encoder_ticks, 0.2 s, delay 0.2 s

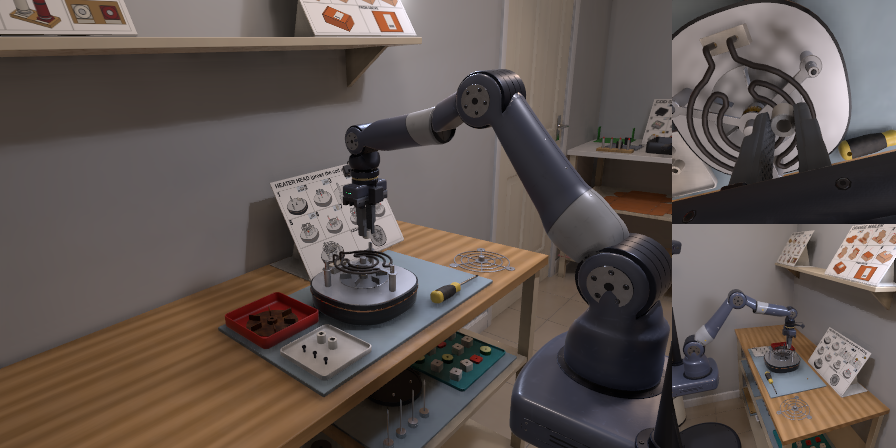R joints 4 48 54 0 79 -3, 633 -40 182, 0 0 -100, -2 -100 0, 19. Torso joints 539. Base. Camera -108 803 571, 67 -67 -31, -72 -69 -5
2095,2591,2658,2049,2943,2016,19,539,0,0,2048

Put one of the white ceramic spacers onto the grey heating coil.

2129,2631,2573,2047,2984,1983,0,539,0,0,2048
